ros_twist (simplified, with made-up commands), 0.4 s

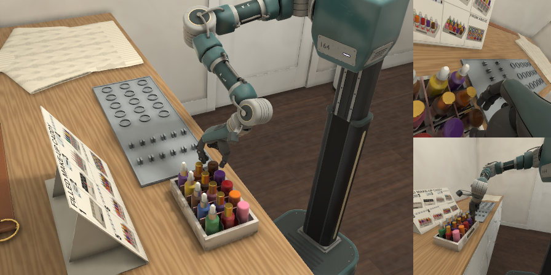R 493 -69 98, 2 0 -100, 42 -91 1, 38, tips 15 20 124, 23 73 126, 6 73 125, -10 40 66, -22 40 58. Base. Camera 1141 661 913, -52 -61 -60, -77 64 2

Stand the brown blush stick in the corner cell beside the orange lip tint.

twist: {linear: {x: -0.047, y: -0.020, z: 0.186}, angular: {x: 0.00, y: 0.00, z: 0.00}}
gripper: {position: 0.051}
thumb: {thumb_x: 0.001, thumb_y: -0.010, thumb_z: 0.000}
index: {index_x: 0.000, index_y: 0.012, index_z: 0.000}
middle: {middle_x: 0.000, middle_y: 0.011, middle_z: 0.000}
ring: {ring_x: 0.000, ring_y: 0.000, ring_z: 0.000}
little: {little_x: -0.001, little_y: -0.003, little_z: 0.002}
cmd_vel: {linear: {x: 0.000, y: 0.000}, angular: {z: 0.000}}
